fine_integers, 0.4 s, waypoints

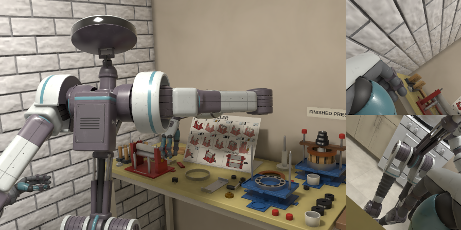R 389 -174 149, -5 1 -100, -95 32 5, 35, tips 28 31 154, 30 84 155, 6 89 154. L 134 369 82, 46 -89 -4, -89 -46 -3, 60, tips 21 -18 153, 30 -98 155, 6 -98 154. Base. Camera -1166 -510 675, 96 20 -20, 19 -98 -5
38915,-17363,14869,18148,-25264,-553,3466,2772,3118,15385,2984,8367,15455,571,8881,15448,13435,36910,8211,15820,-10019,15455,5984,2149,-1788,15343,2972,-9827,15482,595,-9797,15450,0,0,0

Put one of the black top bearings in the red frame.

38074,-18308,5719,18717,-24530,-637,3438,2745,3107,15390,2969,8407,15455,609,8895,15452,13529,36946,8200,15816,-10013,15452,6077,2154,-1820,15342,2971,-9847,15484,592,-9787,15450,13,4,1
